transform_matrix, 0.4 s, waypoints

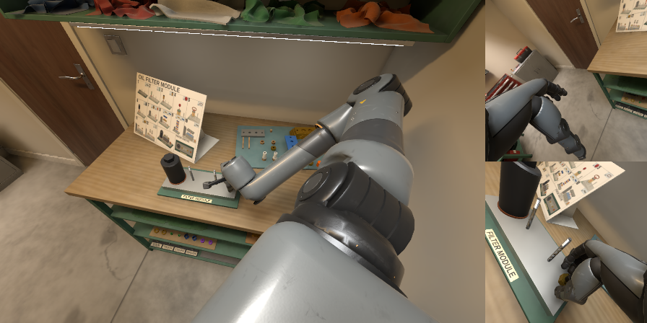R 413 -324 50, 0 0 -100, 82 -57 0, 36, tips 17 19 124, 26 71 125, 6 72 125, -13 41 65. L 542 273 254, 0 0 -100, -100 0 0, 96, tips 17 13 122, 29 -106 123, 6 -107 125, -18 -107 121. Base. Head -48 48. Camera 103 -58 624, 45 -50 -74, -74 -67 0
right matrix: 0.572 0.820 0.003 0.413 0.820 -0.572 -0.003 -0.324 -0.001 0.005 -1.000 0.050; gripper: 0.036; thumb: 0.017 0.019 0.124; index: 0.026 0.071 0.125; middle: 0.006 0.072 0.125; ring: -0.013 0.041 0.065
left matrix: 0.000 -1.000 -0.001 0.542 -1.000 0.000 -0.001 0.273 0.001 0.001 -1.000 0.254; gripper: 0.096; thumb: 0.017 0.013 0.122; index: 0.029 -0.106 0.123; middle: 0.006 -0.107 0.125; ring: -0.018 -0.107 0.121
base: 0.000 0.000 0.000
head: -0.839 0.839

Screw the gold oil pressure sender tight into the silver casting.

right matrix: -0.036 0.999 0.007 0.409 0.999 0.036 0.003 -0.324 0.002 0.007 -1.000 0.048; gripper: 0.035; thumb: 0.015 0.020 0.124; index: 0.025 0.071 0.125; ring: -0.013 0.040 0.067
left matrix: 0.000 -1.000 -0.001 0.542 -1.000 0.000 0.000 0.272 0.000 0.001 -1.000 0.254
